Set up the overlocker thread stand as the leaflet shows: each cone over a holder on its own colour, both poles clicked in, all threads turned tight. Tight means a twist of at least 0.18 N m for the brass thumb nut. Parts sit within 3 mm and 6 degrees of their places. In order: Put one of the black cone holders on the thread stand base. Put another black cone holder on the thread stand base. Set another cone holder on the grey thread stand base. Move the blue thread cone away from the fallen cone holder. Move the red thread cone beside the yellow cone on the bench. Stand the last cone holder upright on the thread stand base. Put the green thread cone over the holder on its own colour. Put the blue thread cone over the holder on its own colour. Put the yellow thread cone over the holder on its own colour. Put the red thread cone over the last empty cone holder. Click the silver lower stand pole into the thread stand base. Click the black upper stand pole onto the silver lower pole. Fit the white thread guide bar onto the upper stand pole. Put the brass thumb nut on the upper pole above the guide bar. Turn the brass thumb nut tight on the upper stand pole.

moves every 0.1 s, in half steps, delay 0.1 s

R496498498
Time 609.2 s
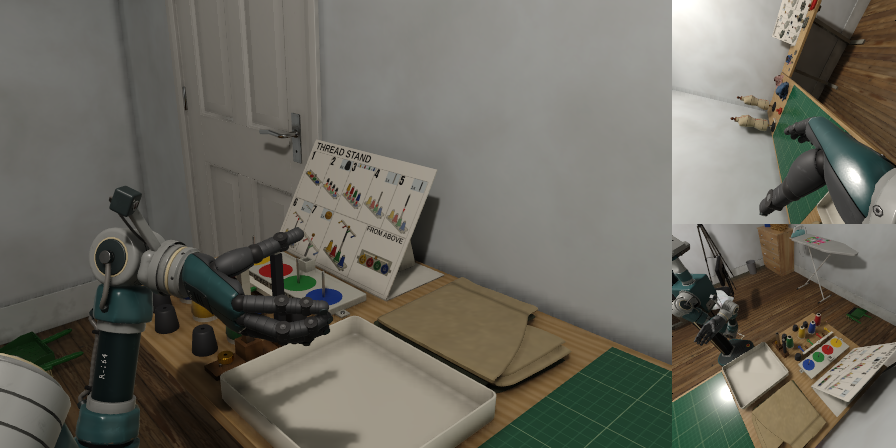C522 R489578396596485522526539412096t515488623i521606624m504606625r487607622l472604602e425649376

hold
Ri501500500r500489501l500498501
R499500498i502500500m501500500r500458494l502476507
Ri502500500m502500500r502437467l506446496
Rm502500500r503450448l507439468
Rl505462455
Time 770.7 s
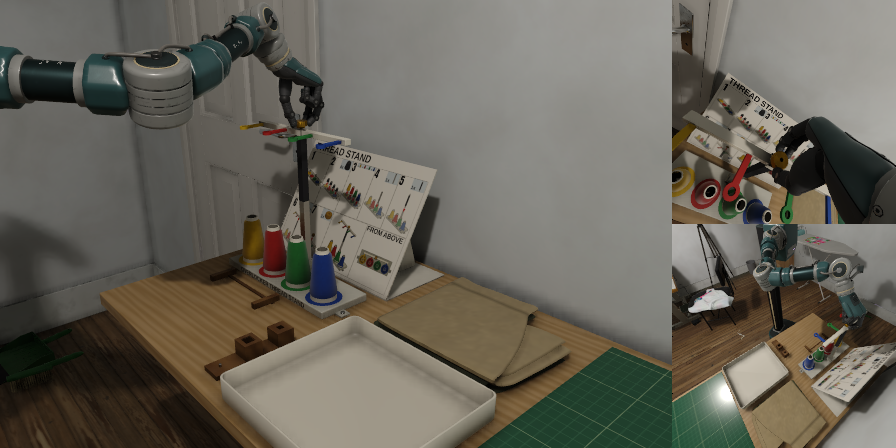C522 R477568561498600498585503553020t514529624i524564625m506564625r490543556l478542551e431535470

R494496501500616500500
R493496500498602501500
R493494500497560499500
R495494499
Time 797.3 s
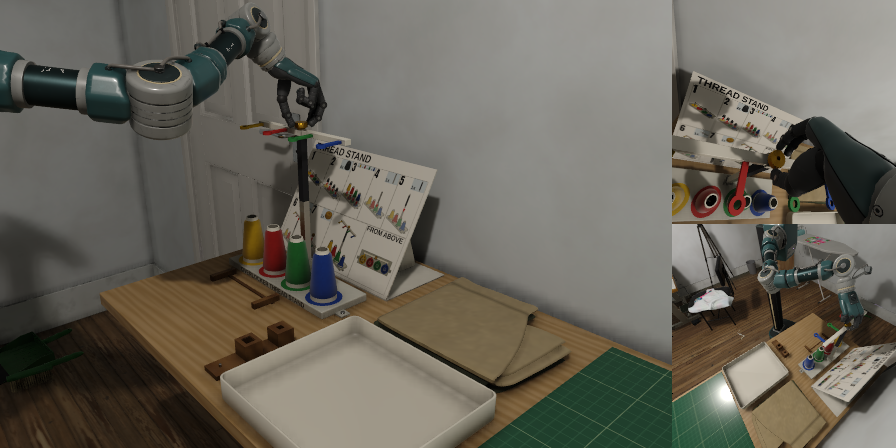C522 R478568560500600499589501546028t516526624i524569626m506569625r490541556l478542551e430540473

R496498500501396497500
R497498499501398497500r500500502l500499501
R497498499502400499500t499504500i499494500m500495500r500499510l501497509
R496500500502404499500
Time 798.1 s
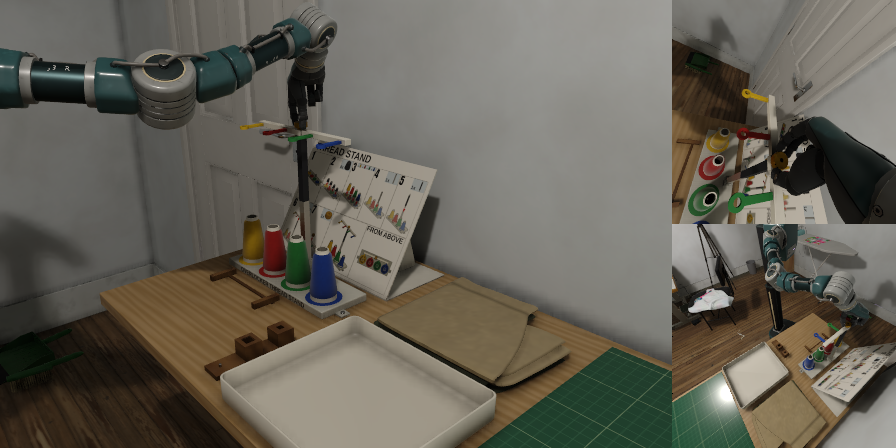C522 R477568562500600500474500597024t515527624i524567626m506565626r490540566l479539560e429537485

R497496495502574499500t501514496i499491498m500492498l501500497
R497494495503592501500t502514496r500500497l501500497
R496494498503598501500r500500497l501501497
R497494499503600501500t502512497m500492497r500500497l501500497
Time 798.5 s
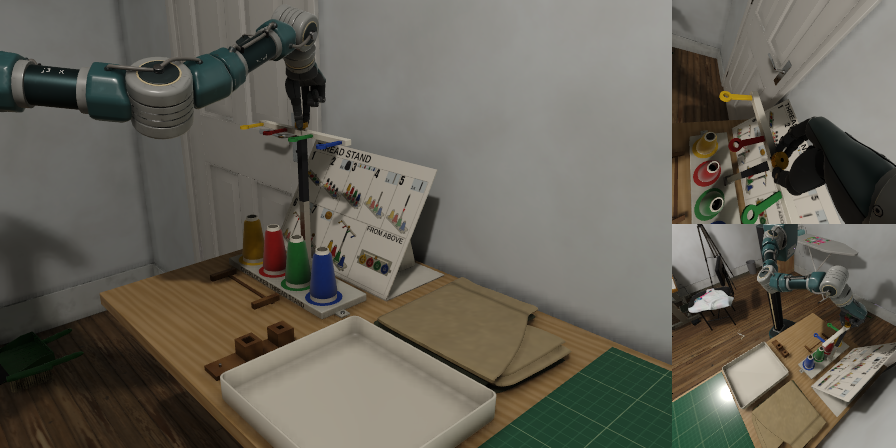C522 R477568561500600499516501599021t514530624i524565626m506566626r490540563l479539557e430539472

R496494498503602501500r500500497l500500498
R495494499503604501500r500501497l500500498
R496496500501608502500
R496496498501612502500i499491497r500501497l500501498
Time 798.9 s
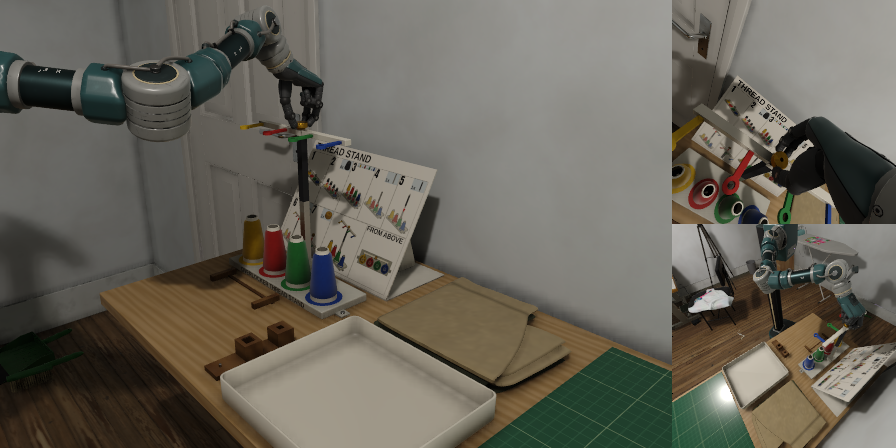C522 R477569561500600499579500562021t515530624i524565626m506566625r490540560l479540554e430540470

R496496498501614502500
R496498498501602502500t501508497i499494498m500495498
R494496497500562500500t500503499i499499500m500499500r500500501l500500501
R495496496500512500500t499500500i499501500m500501500
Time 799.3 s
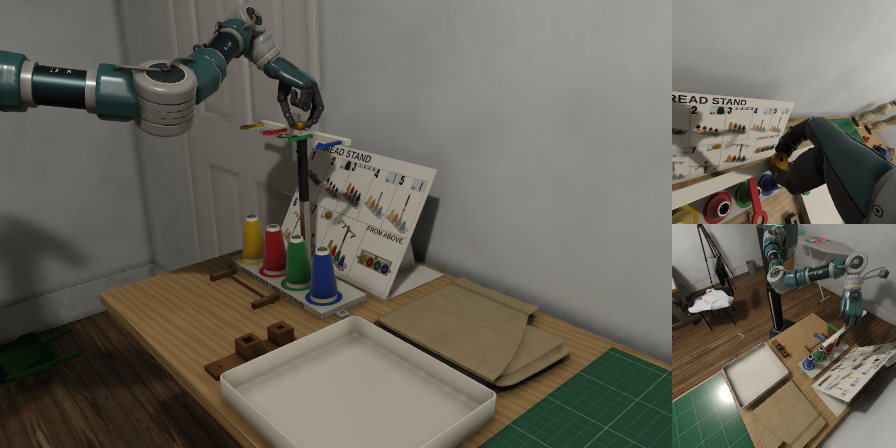C522 R477568562500600500599500487021t515529624i525564625m506565625r490541557l478541552e428541487

R497496495499452498500t500499500i500502500m500502500
R497496495499408498500t500498500i500502500m500502500e517494418
R496496498499388498500t500498500i500502500m500503500
R497498499499384498500i500502500m500502500
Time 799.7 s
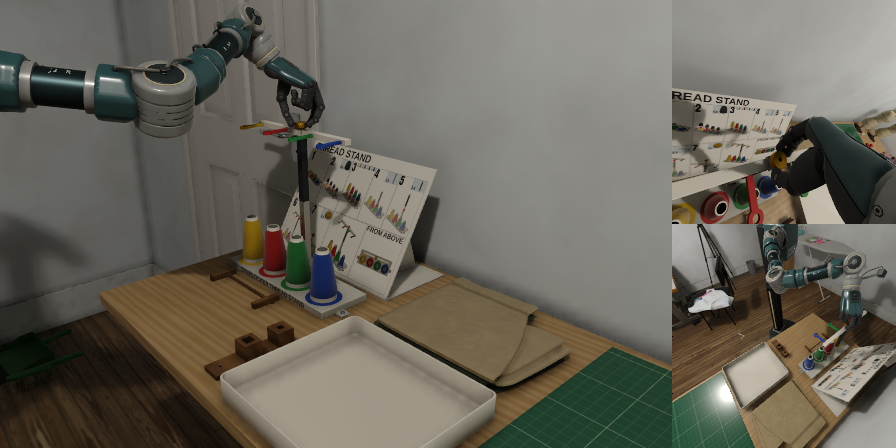C522 R477568561500600499599500510025t515527624i524568626m506567625r490541558l478540553e429541481

R497498502501388497500
R497498502501392497500
R496498500501396497500
R497498499501400497500i499497499m500499500r500499503l501499502
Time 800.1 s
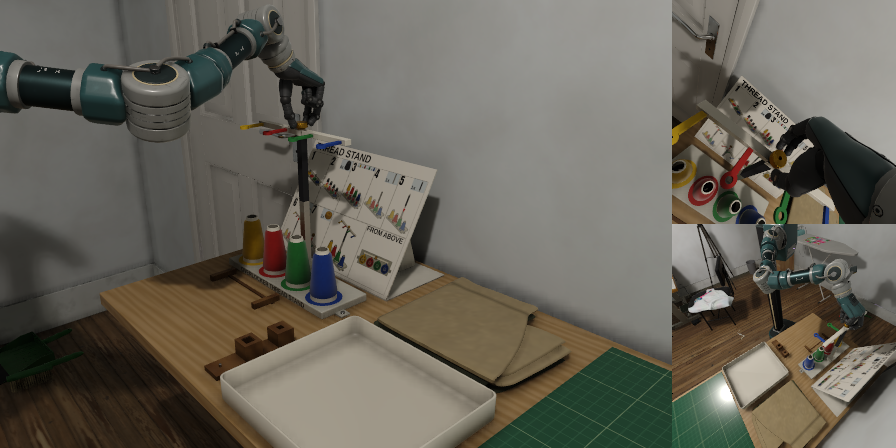C522 R477568561500600498561502579029t515526624i524570626m506569625r490541558l478541553e430539469

R497498499501402497500t500505500i499493499m500495500r500499508l501499507
R496498500501404497500
R494500501502416499500i500499500m500498500
R493500500500452500500t500501500i500499500m500499500l500500501
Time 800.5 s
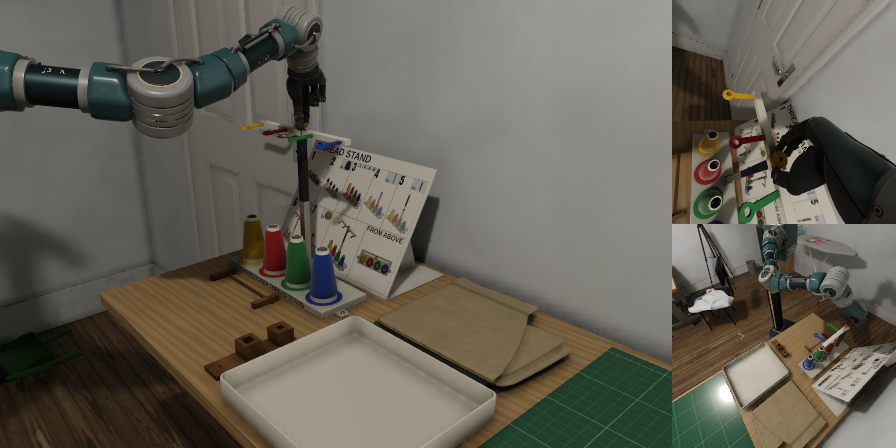C522 R477568561500600499494501600023t515529624i524567626m506566626r490540565l479539559e430539478

R495498496499496498500t500507498i500497499m500497498r500500499l500500499
R497498495499544498500t501512496i499494498m500494497r500500497l500500497
R497496495503578501500t501514496i499493498m500493497e509516420
R496494498503594501500r500500497l501500497
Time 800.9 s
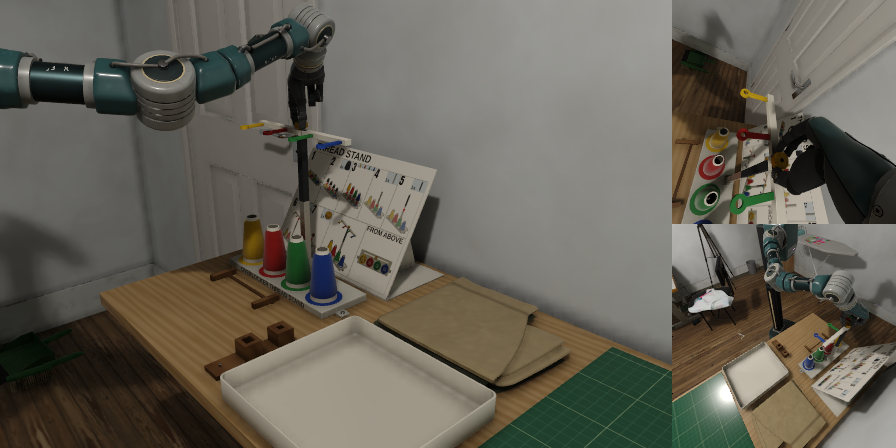C522 R477568561500600499486501599022t515529624i524565625m506566625r490540565l479539559e429538481

R496494498503598501500m499492498r500500497
R496494500503600501500r500500497l501501498
R495494499503600501500r500500497l500500498
R496494498504604502500
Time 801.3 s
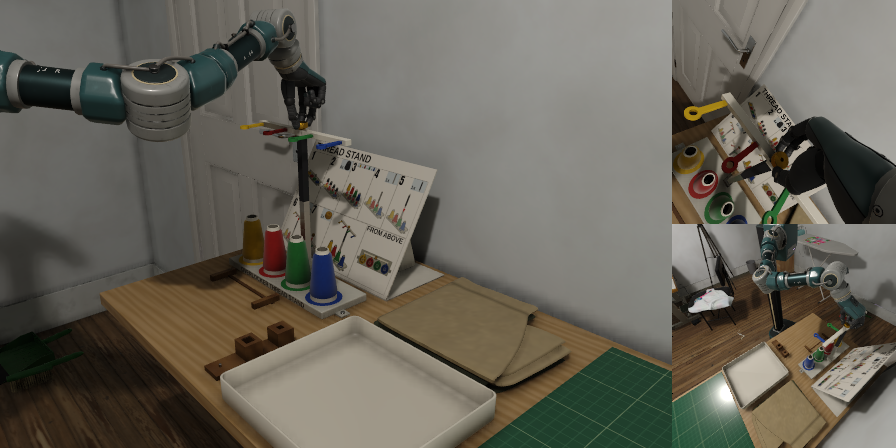C522 R477569561500600499554501584021t515530624i524566625m506566626r490540561l479540555e430539468

R497496499502610503500m500492497r500501497l500500498
R497496499501612502500
R496496498501614502500
R495496496501596502500r499501498l500501498
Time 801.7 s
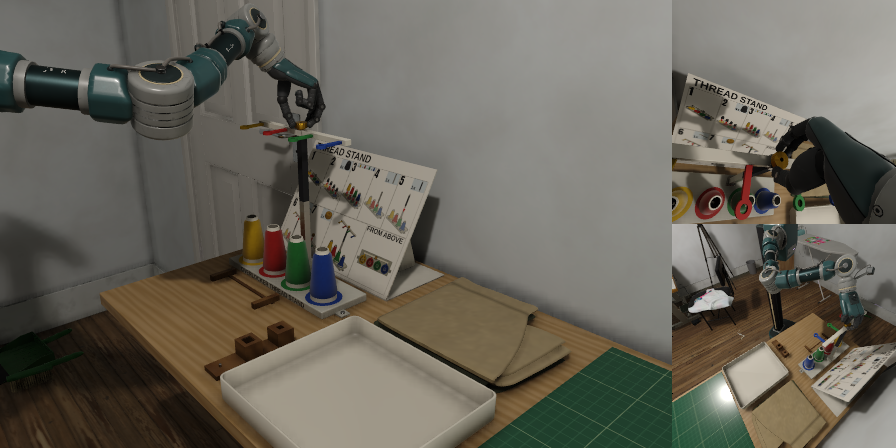C522 R477569562500600500598500522021t515530624i524566625m506566626r490541558l479540553e429540478

R495496496500554500500
hold
Rr500502499l500501499
hold
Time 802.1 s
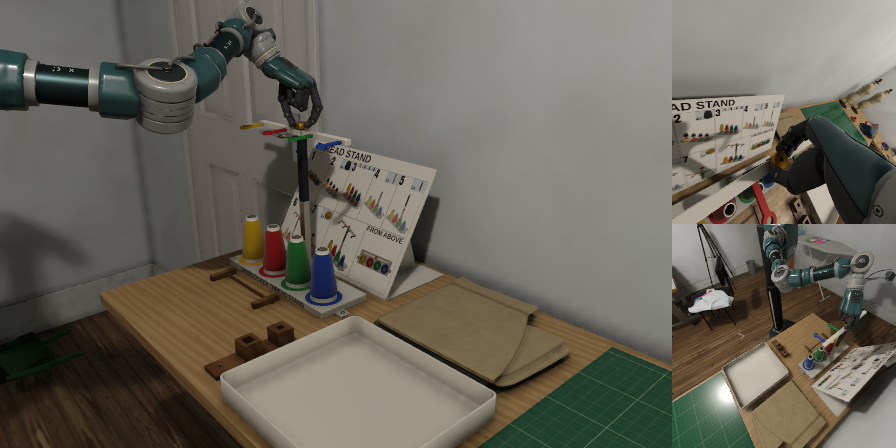C522 R477568562500600500597500477021t516530624i524566625m506566625r490541556l478541551e427541490

Rt500508498i499496499m500496498r500501500
R495498496t500501500i500499500m500499500r500499500l500499501
R496498498500482500500t500499500i500501500m500501500
R498498497499440498500t500499500i500502500m500502500r500499500
R498498497499402498500t499498500i500502500m500502500
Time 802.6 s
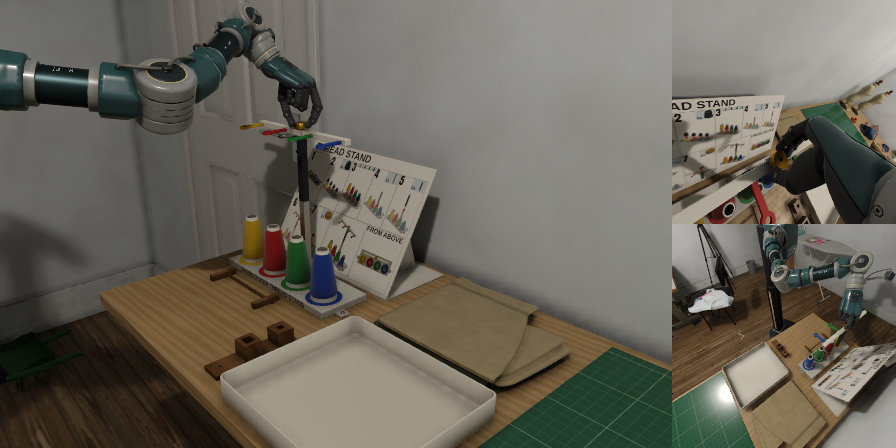C522 R477568562500600500598500481023t516528624i524567626m506566626r490542556l478541551e427541489

R498498497499386498500m500502500
R497496499499386498500i500501500
R497496502501392497500m500501500e504490449
R495498503501398497500
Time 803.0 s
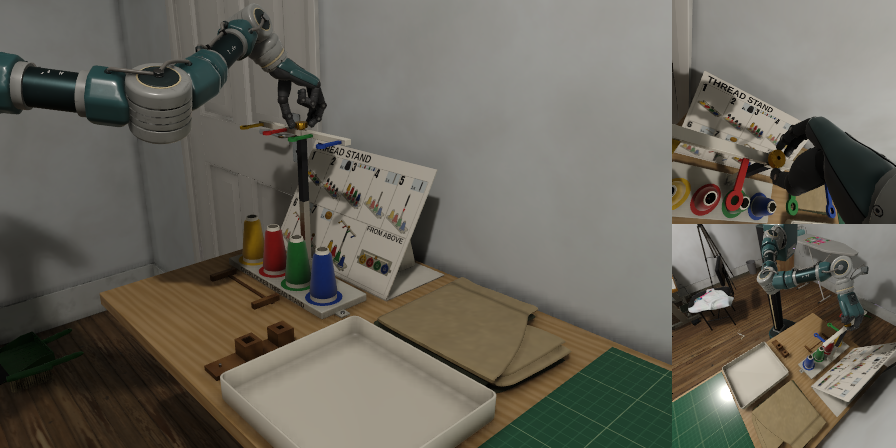C522 R477568560500600499585501553027t516527624i524570626m506568626r490542556l478541552e430541472

R496498500501400497500e501494497
R497498499501400497500t499501500i499498500m500498500r500499504l501499504
R497498499501402497500t499505500i499494500m500494500r500499510l501498508
R497500499499404498500
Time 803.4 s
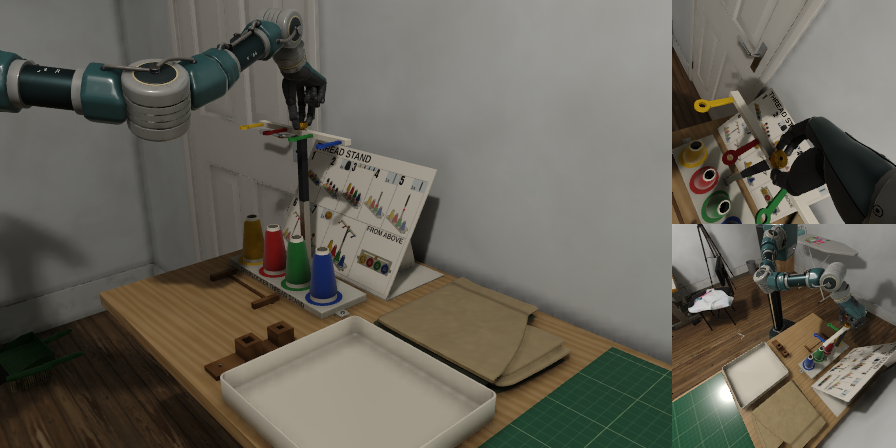C522 R477568561500600498527501596027t515527624i524569626m506569626r490541557l478540552e430539471

R494502501499420498500t500505500i500499500m500499500
R490500499500456500500t500503499i500496499m500498499
R492498495500500500500t501510497i500495498m500496498r500500498l501501498
R497498495502548499500t502515495i499492498m500492497r500500497
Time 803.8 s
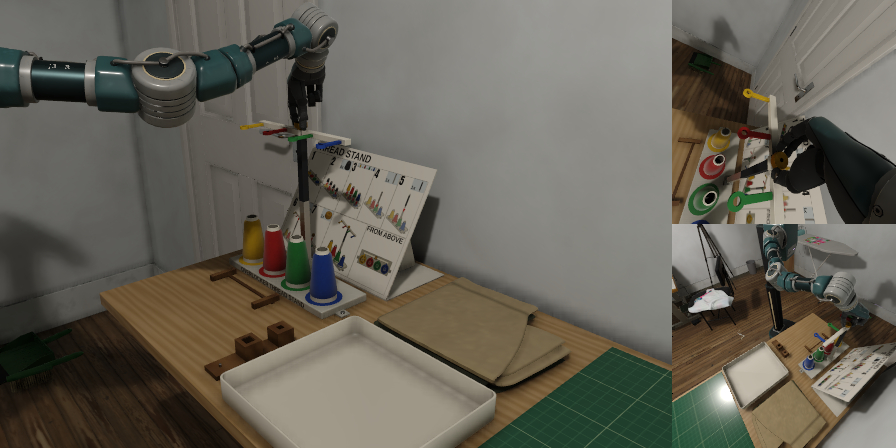C522 R477568562500600499473500596023t514528625i524566626m506566626r490540566l478539559e429537485

R498496497502582499500t503515495r500500497l501501497e509514420
R495494496503594501500t503515496m500492497r500500497l501500497
R495494499503598501500r500500497
R496494500503600501500t502514496i499492498r500500497l500500498
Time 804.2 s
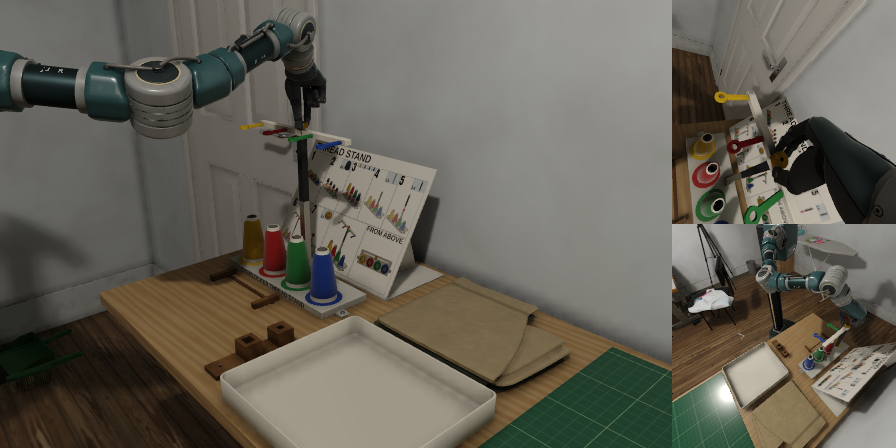C522 R477569561500600499522501598021t515530624i524566626m506566626r490540562l479540556e430539471

R496494500503602501500m499491497r500500497l500500498
R497494499501604502500
R497496499502608503500r500501497l500501498
R495496499501612502500
